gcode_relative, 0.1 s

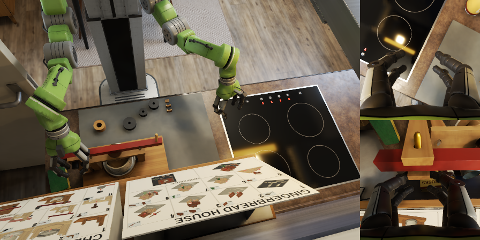R 709 -188 230, 50 1 -86, -1 100 0, 32, tips 18 -24 147, 18 24 147, -18 24 146, -18 -23 146. L 554 414 148, 39 18 -90, 42 -91 0, 61, tips 18 39 147, 18 -38 147, -18 -39 147, -18 38 147. Base. Camera 934 41 1057, -37 16 -91, 20 97 9

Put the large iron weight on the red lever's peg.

T1 G91 G1 X-1.7 Y0.2 Z9.5
T2 G91 G1 X-2.5 Y-16.0 Z-1.9 A-0.2 B0.5 C-1.8 S60.6
